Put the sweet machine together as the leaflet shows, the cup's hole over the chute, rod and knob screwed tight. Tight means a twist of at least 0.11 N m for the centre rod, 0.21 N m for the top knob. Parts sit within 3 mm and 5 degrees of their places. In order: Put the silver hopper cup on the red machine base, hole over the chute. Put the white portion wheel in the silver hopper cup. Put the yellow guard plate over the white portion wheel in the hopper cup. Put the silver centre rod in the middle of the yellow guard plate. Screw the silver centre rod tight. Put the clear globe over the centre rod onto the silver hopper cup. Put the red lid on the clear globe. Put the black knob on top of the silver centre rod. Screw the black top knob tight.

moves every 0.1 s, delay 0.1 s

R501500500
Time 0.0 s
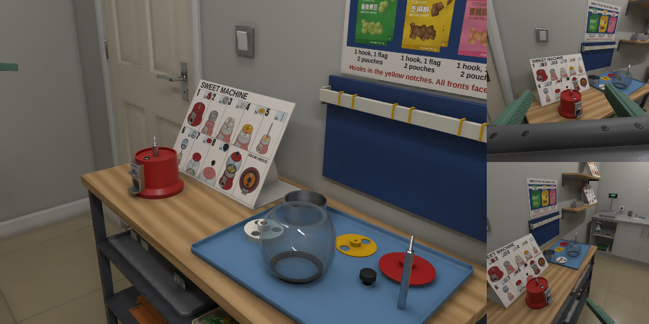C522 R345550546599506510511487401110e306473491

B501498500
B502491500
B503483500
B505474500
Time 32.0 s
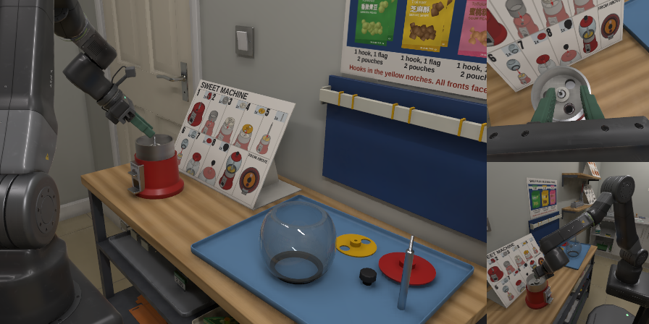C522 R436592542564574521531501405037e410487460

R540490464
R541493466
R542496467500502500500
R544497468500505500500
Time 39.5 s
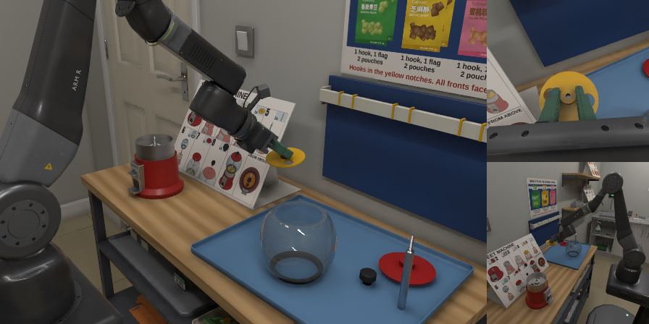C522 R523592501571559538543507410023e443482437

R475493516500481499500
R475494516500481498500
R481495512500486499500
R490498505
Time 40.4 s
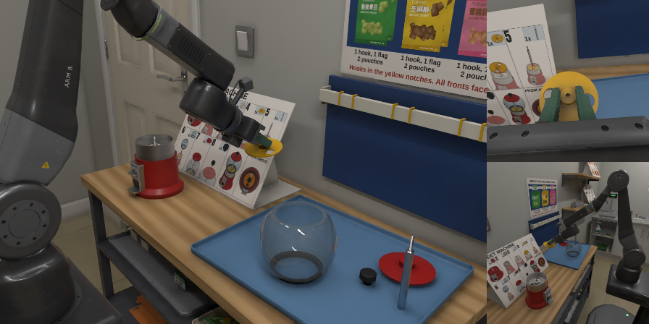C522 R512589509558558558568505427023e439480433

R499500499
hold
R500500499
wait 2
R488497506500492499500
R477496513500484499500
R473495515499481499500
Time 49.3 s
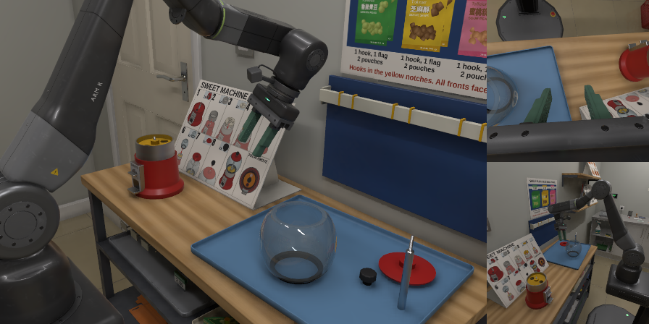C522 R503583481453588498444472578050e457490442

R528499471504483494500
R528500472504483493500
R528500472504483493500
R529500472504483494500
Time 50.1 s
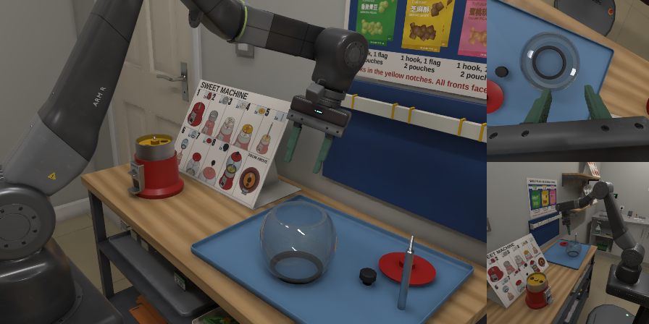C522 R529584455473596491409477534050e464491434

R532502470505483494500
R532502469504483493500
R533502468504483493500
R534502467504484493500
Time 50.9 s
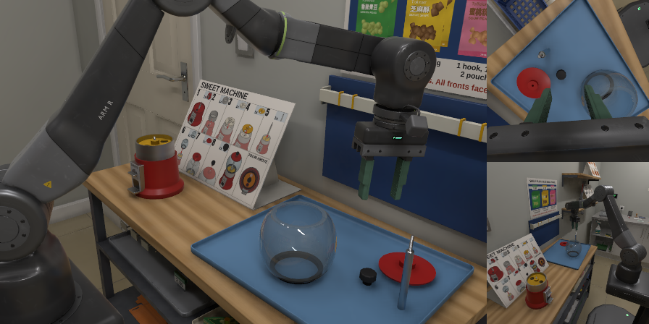C522 R561587426494600497402493482050e476496422

R525514476503490496500
R515517485501493497500
R506511493
hold
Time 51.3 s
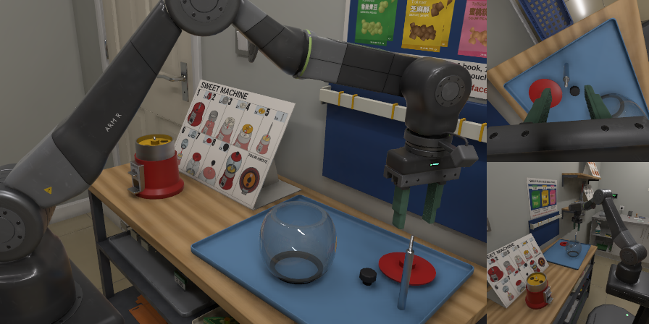C522 R571594416499600500405499468050e484502417

R499499500
hold
R499502501
R498514502501500500500
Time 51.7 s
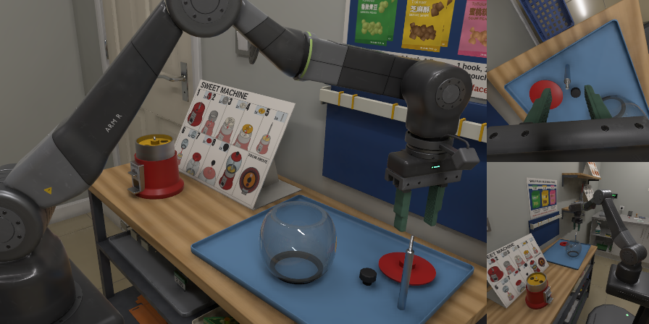C522 R571594416500600500405500468050e484503417

R499528502
R500538502500500499500
R499542501
R499535501
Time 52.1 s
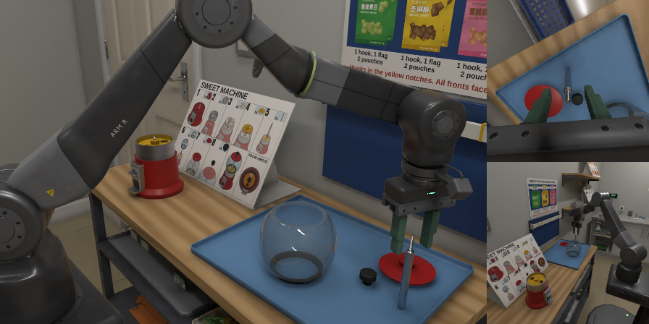C522 R571608417500600500405500468050e488506417

R498525500
R498512500
hold
R499499500
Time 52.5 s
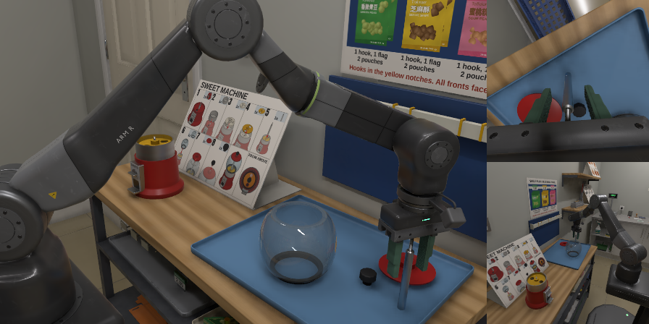C522 R571617417500600500405500468050e491511418

hold
hold
hold
R498498501
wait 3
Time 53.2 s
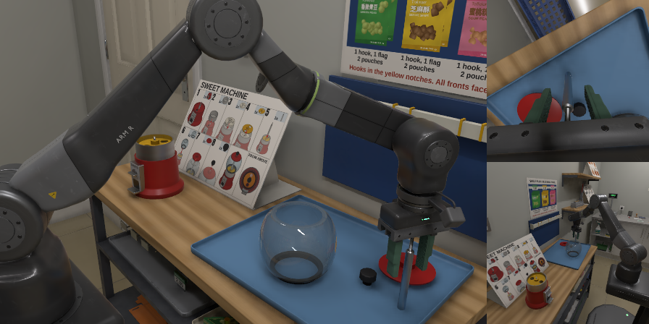C522 R571617417500600500405500468050e491511418

hold
R499499499500500500460
R499499499500500500460
R499499500500500500460
hold
R498498500500500500465
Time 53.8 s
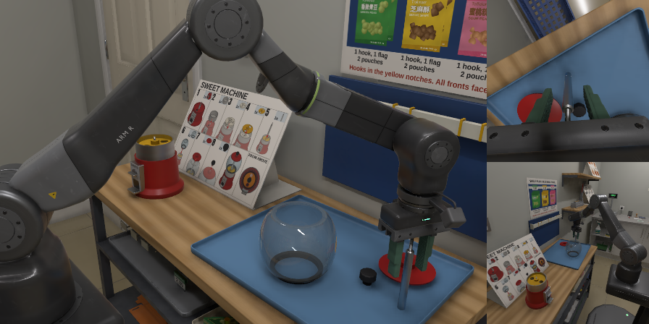C522 R571617417500600500405500468025e492511418

hold
hold
R499499500
hold
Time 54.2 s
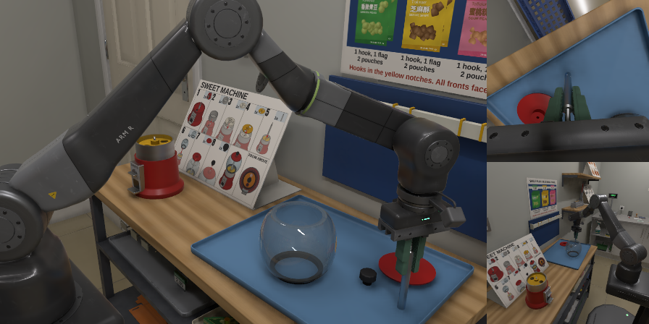C522 R571617417500600500405500468014e491511418

hold
R499496500
R498483500500499500500
R497467501500498500500
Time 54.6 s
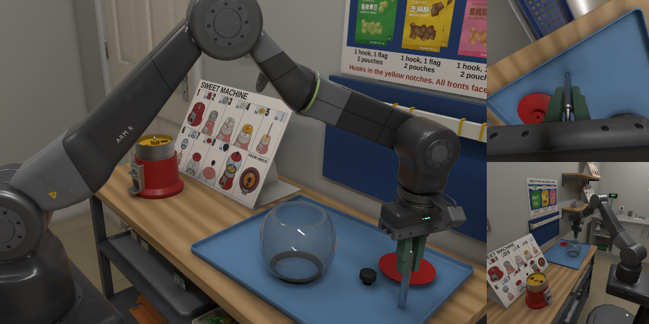C522 R571614417500600500405500468013e490509418

R492455504500494500500
R487450507500490500500
R478452512500488500500
R470458517500487500500
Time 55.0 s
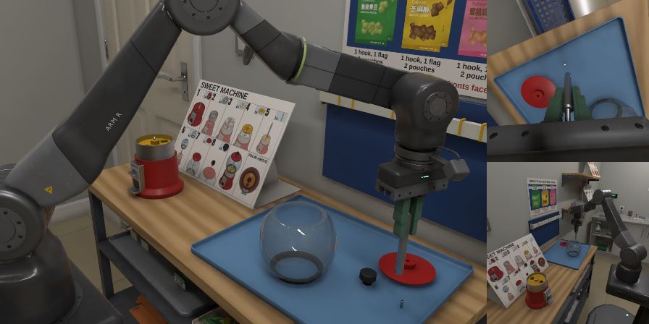C522 R567596419500600500409500458013e484502418

R464464521500486500500
R461468524500485500500
R459473526500485500500
R458478528500484500500
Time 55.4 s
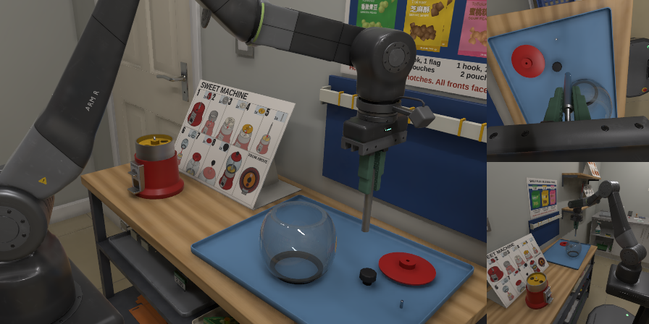C522 R552581429500600500421500439013e468490420

R457481529500483501500
R456483530500482501500
R457485532500482500500
R457487532500482500500
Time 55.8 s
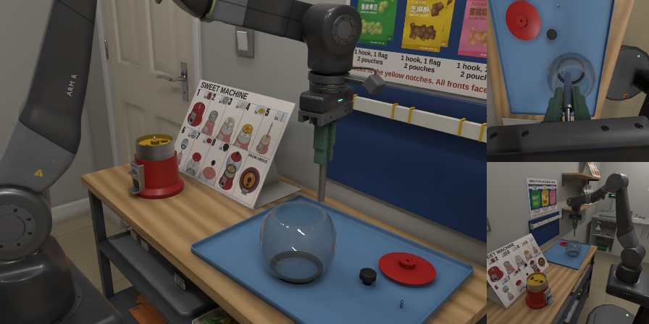C522 R531573444500600500443500418013e447480422

R457489532500482500500
R458490533501481500500
R459492533501481501500
R460493533500482501500
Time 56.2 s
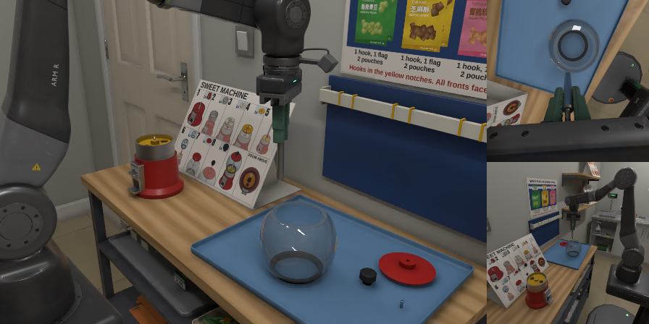C522 R515569457501600500465500406013e437476422

R461494534500482500500
R461494534500481500500
R462495535501481501500
R463496535501482501500
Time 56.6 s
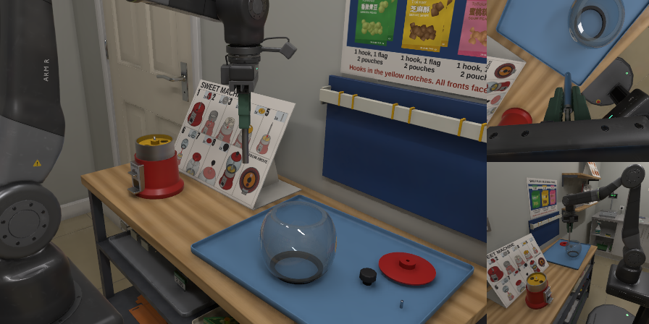C522 R496566474500600500497500400013e427474423

R463497536500482500500
R462498537500481500500
R462498538501481501500
R463499539501482501500
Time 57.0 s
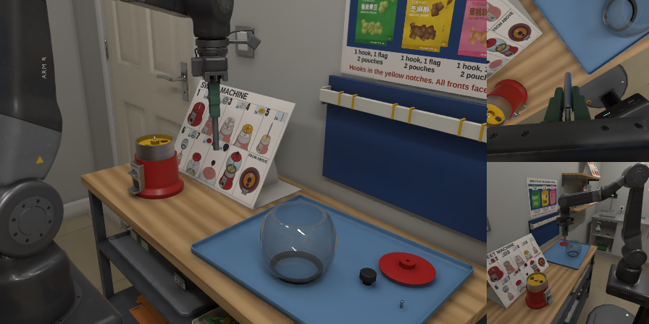C522 R479565491500600500526500403013e422474426

R463499540501482500500
R464500540500482500500
R464501541500483501500
R465502542501483501500
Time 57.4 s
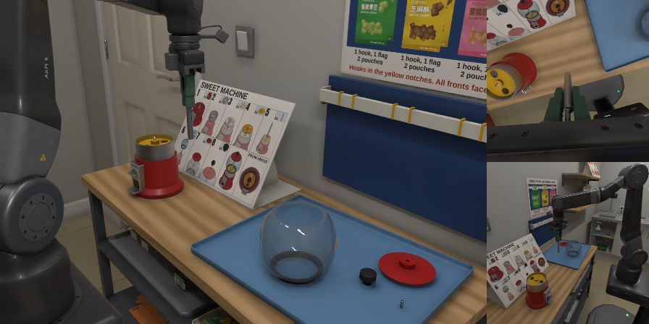C522 R465566507500600499549499413013e420475431

R466502542501484500500
R467503542501485500500
R467505542501485501500
R468506542500486501500
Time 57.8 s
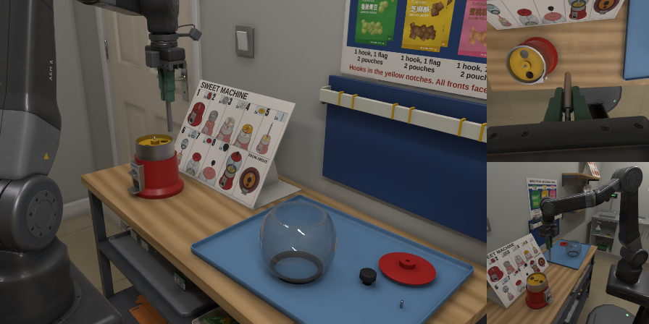C522 R450567526500600500568500427013e418479443

R471509542500488500500
R474513540501489500500
R481517530501491500500
R489519518501494500500
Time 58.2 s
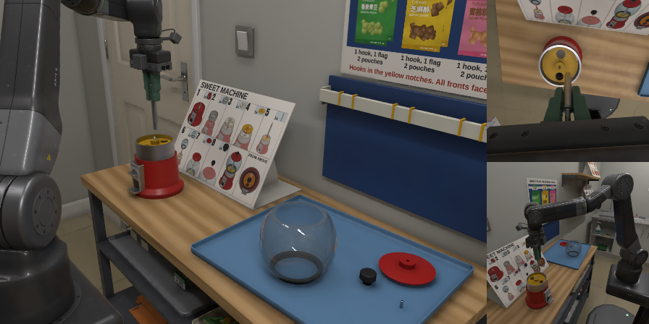C522 R438572545500600499581499441013e414486458

R495512507
hold
hold
hold
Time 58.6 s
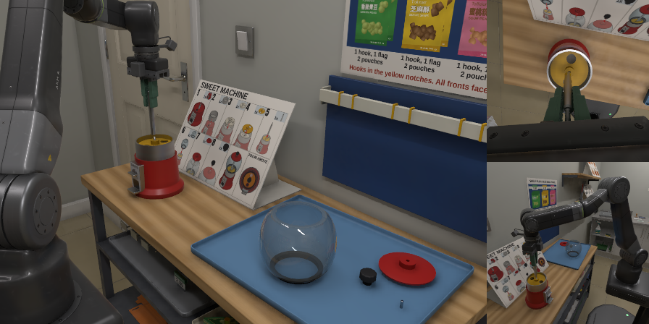C522 R436577548500600500583500444013e413489463

hold
hold
R501499498
R502499497
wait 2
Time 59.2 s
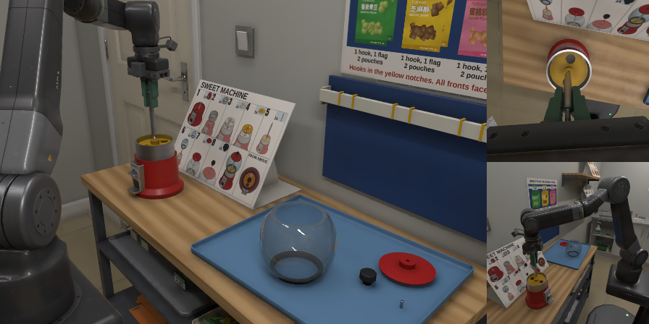C522 R436577548500600500583500444013e414489463

R500499499
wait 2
R500499498500500501500
R501500499
R501502499
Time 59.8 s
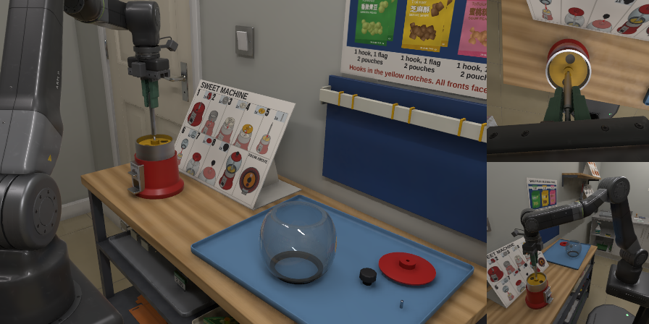C522 R436577548500600500583500444013e414489463

R500503498
R500503498
R500503499
R500503499
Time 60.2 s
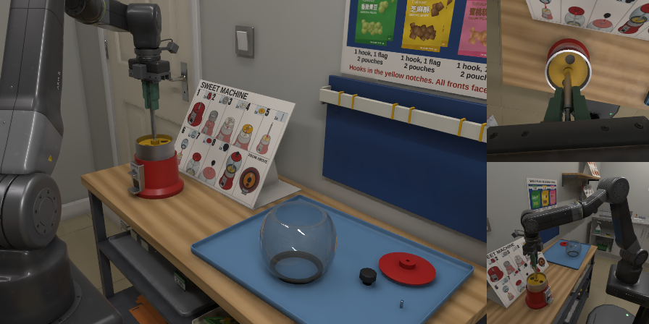C522 R436578548499600500583500444013e414489463

R500503498
R500503498
R500503499
hold
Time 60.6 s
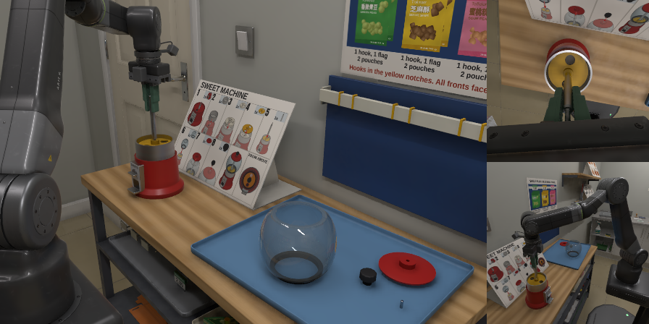C522 R436580548500600499583500444013e414490464

R500499499
hold
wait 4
R500499498500522500500
R500499498500543500500
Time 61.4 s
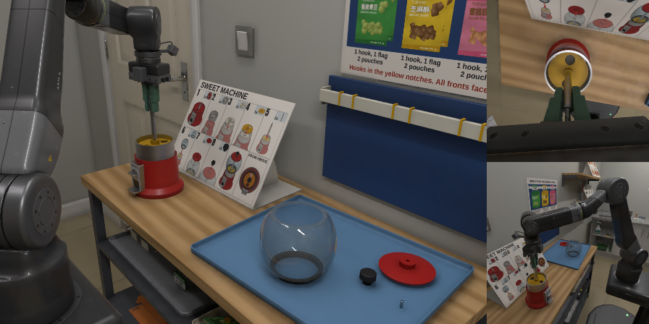C522 R436580548500600499580500440013e414490464

R500499498500550500500
R500500499500551500500
R500500498500551501500
R500500498500550501500
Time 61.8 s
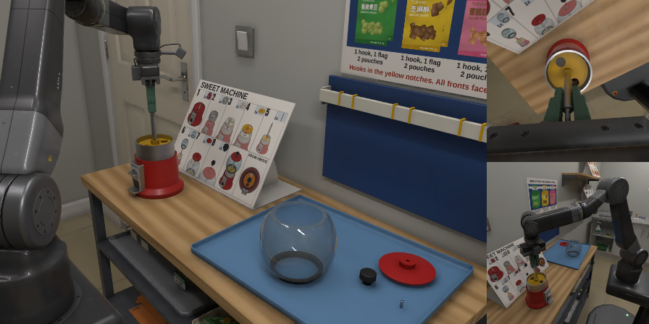C522 R436580548500600500516500401013e414490464

R500500498500550501500
R500500498499551501500
R500500498499551501500
R500500498500551501500
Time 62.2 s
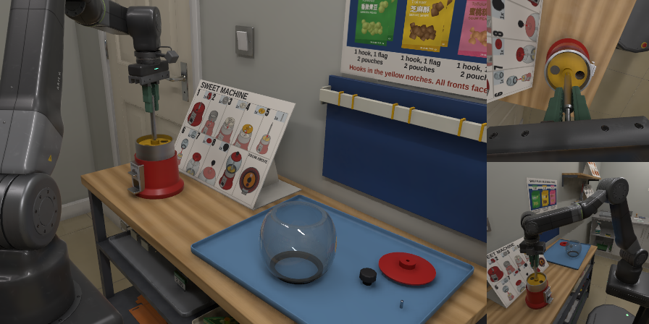C522 R436580548500600500442500419013e414490464

R500500498499551501500
R500500498499551501500
R500500498499551501500
R500500498499550501500
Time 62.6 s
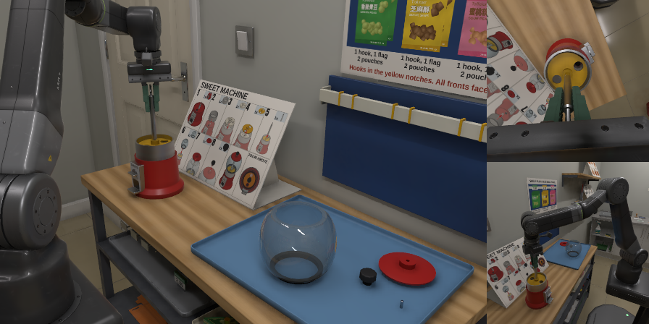C522 R436580548500600500401500484013e414490464

R500500498499550501500
R500500498499551501500
R500500498499551501500
R499500498499551501500
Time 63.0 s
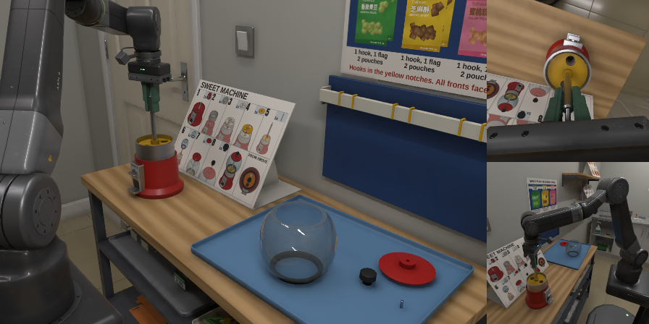C522 R437580548500600500418500558013e414490464

R499500498500551501500
R499500498500551501500
R500500498500550501500
R499500498500550501500
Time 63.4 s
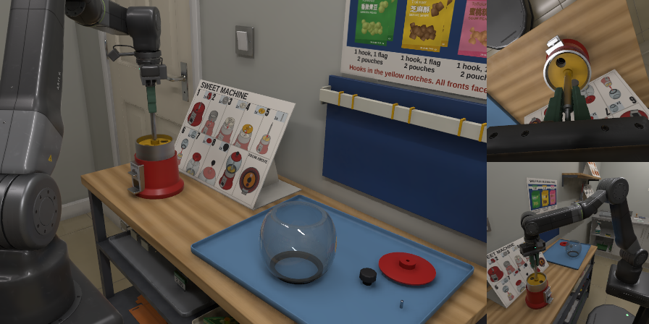C522 R437580548500600500483500599013e414490464

R499500498500551501500
R499500498500551501500
R499500499500551501500
R499500499500551501500
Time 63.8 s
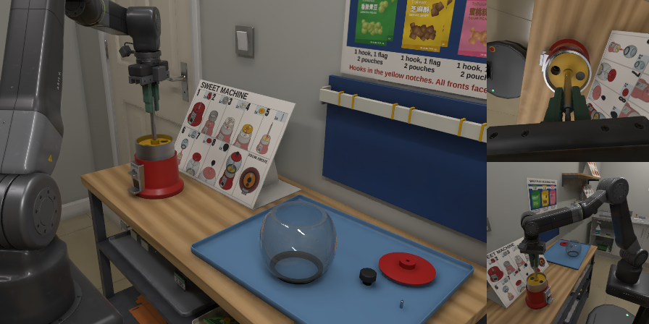C522 R437580548500600500557500582013e414490464

R500500499500551501500
R500500499500547501500
R500500499500529501500
hold
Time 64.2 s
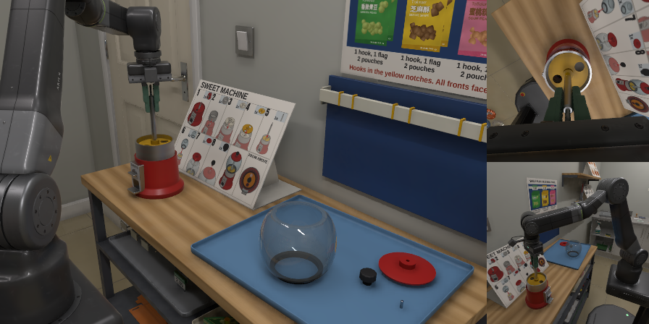C522 R437580548500600499597500525013e414490464

hold
hold
R500501499500500501514
R500501499500500501509
hold
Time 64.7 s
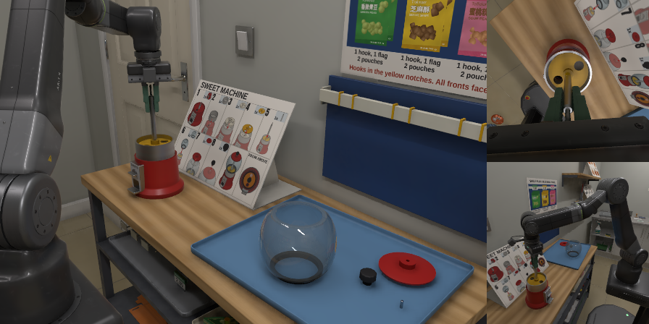C522 R437580548500600499598500521013e414490464

hold
R500499499
hold
R500498498501488500500
